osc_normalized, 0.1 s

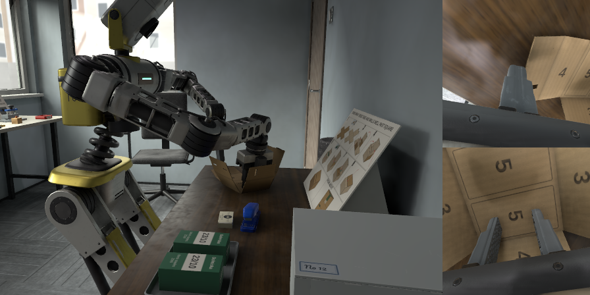R 418 108 15, -11 15 -98, 79 61 0, 40. L 291 273 33, 15 -19 -97, 60 -76 24, 0. Base. Camera 496 -993 363, -16 97 -20, 99 16 0

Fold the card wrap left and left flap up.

[0.000, 0.000, 0.000, 0.000, 0.000, 0.000, 0.27, 0.010, -0.012, 0.040, -0.039, -0.025, -0.007, 1.00, 0.000, 0.000, 0.000]
